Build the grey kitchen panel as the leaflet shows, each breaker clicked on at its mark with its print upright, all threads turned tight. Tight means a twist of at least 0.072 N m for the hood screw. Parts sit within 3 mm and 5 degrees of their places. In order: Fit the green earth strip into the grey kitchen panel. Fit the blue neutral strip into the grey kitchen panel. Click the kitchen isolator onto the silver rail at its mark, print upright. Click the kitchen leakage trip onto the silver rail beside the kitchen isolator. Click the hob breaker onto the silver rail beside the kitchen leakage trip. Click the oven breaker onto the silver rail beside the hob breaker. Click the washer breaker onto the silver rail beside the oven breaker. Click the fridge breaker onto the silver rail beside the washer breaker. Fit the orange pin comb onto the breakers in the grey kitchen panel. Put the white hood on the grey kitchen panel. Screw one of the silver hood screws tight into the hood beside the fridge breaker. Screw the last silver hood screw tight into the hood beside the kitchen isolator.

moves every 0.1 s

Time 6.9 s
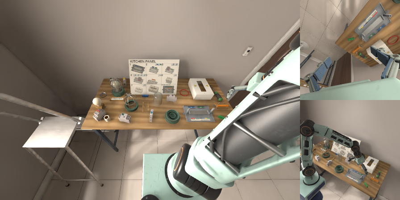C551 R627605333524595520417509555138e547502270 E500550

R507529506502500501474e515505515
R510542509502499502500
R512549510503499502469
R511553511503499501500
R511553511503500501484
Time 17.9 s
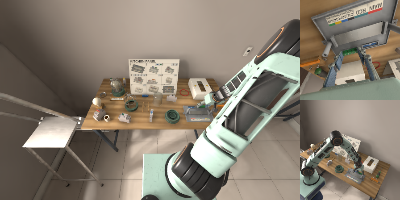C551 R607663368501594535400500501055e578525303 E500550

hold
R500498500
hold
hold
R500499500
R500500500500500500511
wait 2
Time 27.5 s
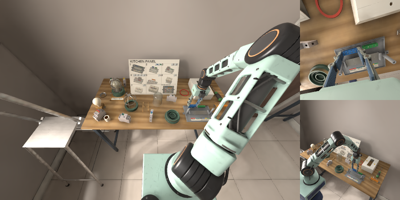C551 R586661370500600500600500500055e577529307 E500550

R499511500501500500500
R500510500
R500509501
R500510501e506507503
R500511501
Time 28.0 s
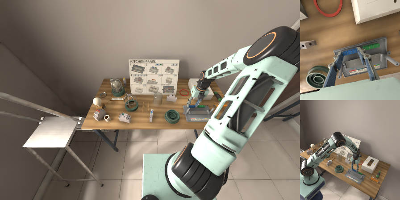C551 R586663371500600500600500500055e579531309 E500550

hold
R500507501
R500505501
R500502501
R500500501
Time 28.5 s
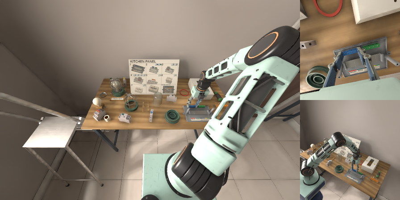C551 R586663370500600500600500500055e579530308 E500550

hold
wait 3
R500500500500500501511
hold
hold
hold
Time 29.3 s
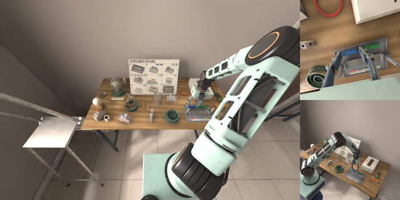C551 R586663370500600500600500500066e579530308 E500550

hold
R500500500
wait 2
R498487499
R493473499501498499500
R478465497504495499500
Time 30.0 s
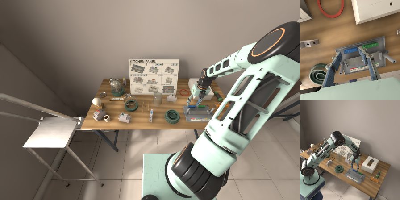C551 R585658369500600501600500501066e577527305 E500550

R463464495507492499500
R455464494509491499500
R453463494509490499500
R452462495509490499500
R450463495508490498500
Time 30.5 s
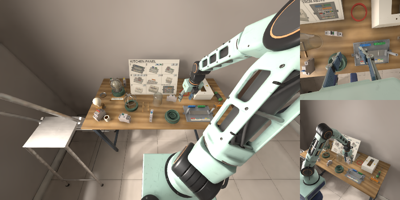C551 R561637366501598518598496518066e560510288 E500550

R447467495507490498500
R445473496506489499500
R443479497505489501500
R442485498503489501500
R440491499502489502500
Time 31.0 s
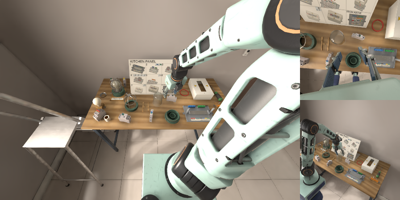C551 R531623364499596529593490536066e543502275 E500550

R438496500501490502500
R438498499500490502500e499503511
R438500497500489503500e500504514
R439500494500489503500e497503515
R438500492500490503500e495504516
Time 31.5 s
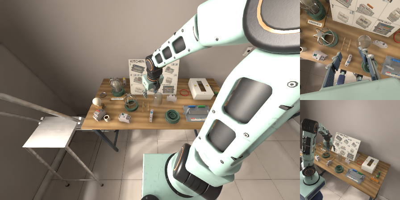C551 R497622361490595528584493554066e540503280 E500550

R438500489500490502500e493505517
R439500487500489502500
R440501486500489503500
R439503486500489503500
R440505487500490502500
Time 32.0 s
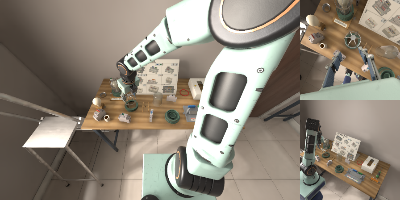C551 R464622354482595525572496569066e534507290 E500550

R440507488500490502500
R439510489499489502500
R440512490499489502500
R441513492499490503500
R442514492499490503500e471525528
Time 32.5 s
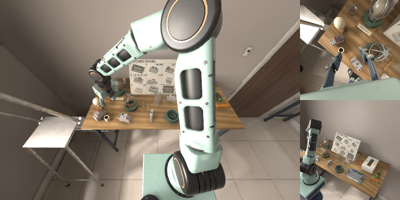C551 R431628348475595519557499582066e519516305 E500550

R448515494500491502500e472525525
R458516495500492502500e475523518
R474519497500493502500
R489521499501495501500
R497514501501497501500
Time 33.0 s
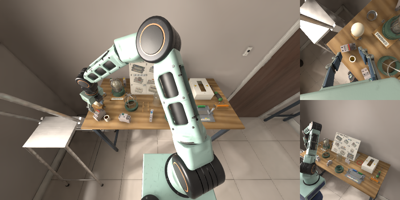C551 R412638345471595515545500589066e507528315 E500550

hold
hold
hold
hold
hold
R496511498500502499500
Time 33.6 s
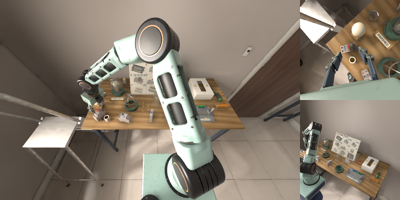C551 R412639345470594515544500590066e507528315 E500550

R491523497500503499497
R488529498
R490527501500502500500
R493521502
R495515502
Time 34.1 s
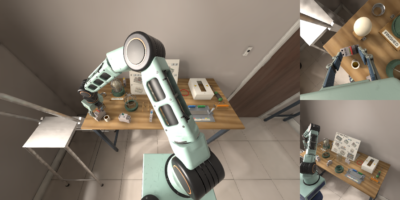C551 R407652344472595516548500588063e498535317 E500550

R498508501
hold
hold
R500499500500500500473
hold
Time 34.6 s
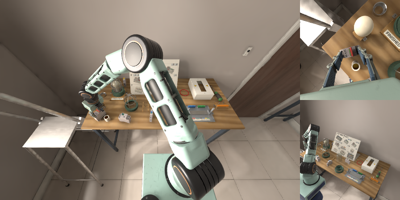C551 R407654345472595516548500588055e497536317 E500550

hold
hold
hold
hold
hold
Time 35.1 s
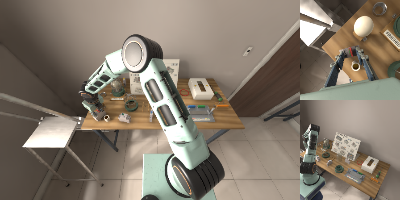C551 R407654345472595516548500588044e497536317 E500550

hold
R500486500
R500470500
R500454500
R501445500e519480492
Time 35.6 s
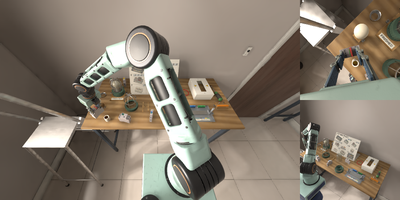C551 R407639345472595516548500588044e501531315 E500550

R503438500500501500500e520479490
R509441500499504500500
R529459501496512499500
R549477503493520498500
R561491504492525498500
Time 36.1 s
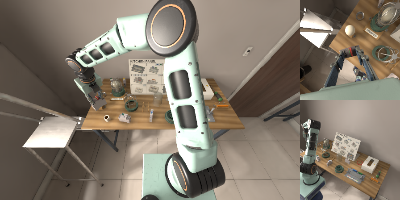C551 R422617346476596514566505575044e514519307 E500550

R564498503492527497500
R565501503493528497500
R565501504494528497500
R566500504494528496500e521486477
R565500503494528496500e518489478
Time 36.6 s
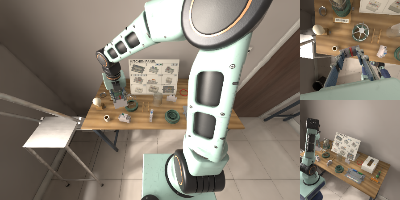C551 R457617348488599512594508532044e527509294 E500550

R565500503495529496500e514489476
R565500503496529496500
R565499504497528495500
R564499504498528495500
R564500503499528495500
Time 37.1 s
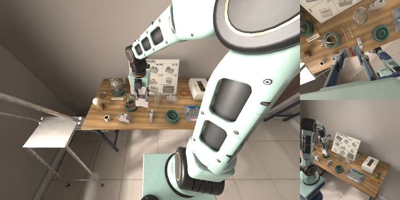C551 R488617350499600509599502484044e533504281 E500550

R564500502499528495500
R564499503500528495500
R564499504501527495500
R564499503501527494500
R564499503502528494500
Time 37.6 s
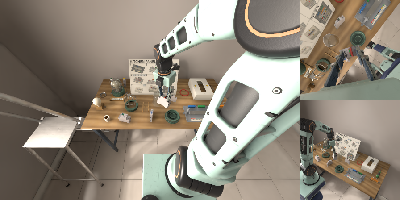C551 R527617352513599505573494432044e536502275 E500550

R563499503503528494500
R563498503503527494500
R563498504504527494500
R563499504505527494500
R562500503506526493500
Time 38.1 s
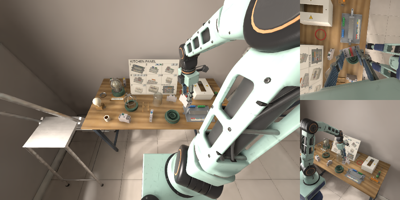C551 R561617354525597502529494404044e540503277 E500550

R560502503506525493500
R549512504505520494500
R535523503504514496500e515508520
R518528502503507497500
R505526501501502499500
